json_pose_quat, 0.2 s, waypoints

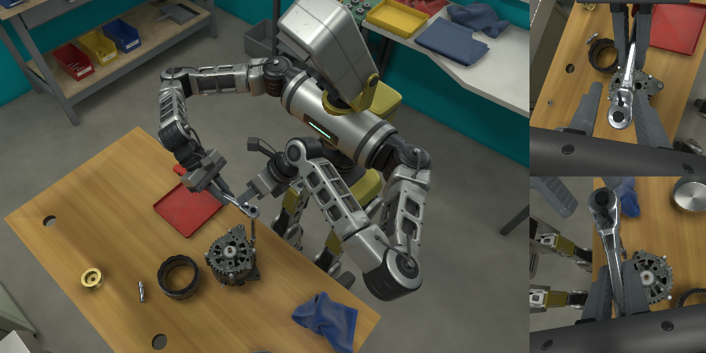R 382 -63 354, -17 62 -76, 97 26 0, 13. L 360 -5 411, 44 -40 -80, -90 -24 -37, 34. Base. Camera 655 383 1176, -39 -43 -82, -74 68 0
{"right": {"position": [0.382, -0.063, 0.354], "rotation": [0.273, -0.573, -0.744, -0.208], "gripper": 0.013}, "left": {"position": [0.360, -0.005, 0.411], "rotation": [0.012, 0.723, -0.615, 0.314], "gripper": 0.034}, "base": [0.000, 0.000, 0.000]}

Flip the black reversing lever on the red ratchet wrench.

{"right": {"position": [0.382, -0.063, 0.356], "rotation": [0.274, -0.572, -0.744, -0.209], "gripper": 0.000}, "left": {"position": [0.359, -0.012, 0.396], "rotation": [0.012, 0.723, -0.616, 0.313]}}
